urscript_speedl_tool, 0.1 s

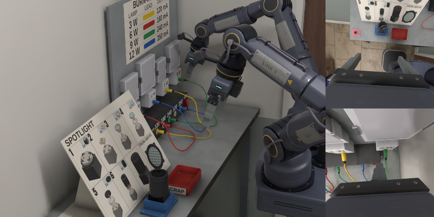R 93 767 2166, -29 93 22, 40 -9 91, 0. L 124 585 1330, -27 96 12, 40 0 92, 110. Base. Camera 926, -1 39 92, 100 2 0

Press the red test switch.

speedl(in_tool([-0.122, -0.113, 0.135, -0.37, -0.17, -0.12]), a=5) # right
rq_move(255) # right
speedl(in_tool([-0.002, -0.004, 0.000, 0.00, 0.00, 0.00]), a=5) # left
rq_move(0) # left
set_base([0.000, 0.000, 0.00])
